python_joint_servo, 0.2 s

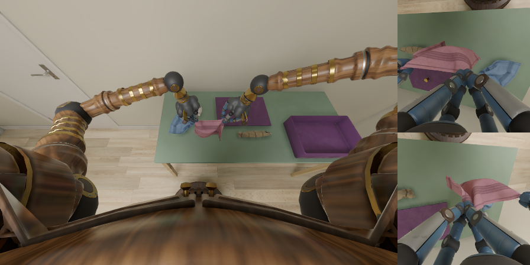R joints 53 102 -121 124 94 -39 17, 539 -163 1118, 0 35 -94, 70 67 24, 3, tips 0 -7 182, 10 0 184, 0 16 183, -7 4 182. L joints 44 66 -94 122 71 -83 32, 539 22 1128, 0 -28 -96, -71 68 -20, 0, tips 0 10 183, 8 0 183, -3 -6 182, -12 4 181. Torso joints 561. Base. Head 0 62. Camera 102 0 1785, 46 0 -89, 0 -100 0
right.servo_j([0.921, 1.782, -2.112, 2.162, 1.633, -0.683, 0.298])
right.gripper.move(0.003)
right.move_thumb(0.000, -0.007, 0.182)
right.move_index(0.010, 0.000, 0.184)
right.move_middle(0.000, 0.016, 0.183)
right.move_ring(-0.007, 0.004, 0.182)
left.servo_j([0.766, 1.148, -1.643, 2.123, 1.235, -1.449, 0.559])
left.gripper.move(0.000)
left.move_thumb(0.000, 0.010, 0.183)
left.move_index(0.008, 0.000, 0.183)
left.move_middle(-0.003, -0.006, 0.182)
left.move_ring(-0.012, 0.004, 0.181)
torso.move(0.561)
base.move(0.000, 0.000, 0.000)
head.move(0.000, 1.083)

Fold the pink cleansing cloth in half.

right.servo_j([0.999, 1.704, -2.097, 2.140, 1.698, -0.649, 0.152])
right.gripper.move(0.000)
right.move_thumb(0.000, 0.020, 0.165)
right.move_index(-0.031, 0.000, 0.157)
right.move_middle(0.000, -0.024, 0.156)
right.move_ring(0.032, 0.000, 0.156)
left.servo_j([0.770, 1.152, -1.611, 2.135, 1.263, -1.453, 0.558])
left.move_thumb(0.000, -0.019, 0.165)
left.move_index(-0.031, 0.000, 0.158)
left.move_middle(0.000, 0.032, 0.157)
left.move_ring(0.023, 0.000, 0.157)
head.move(0.002, 1.083)
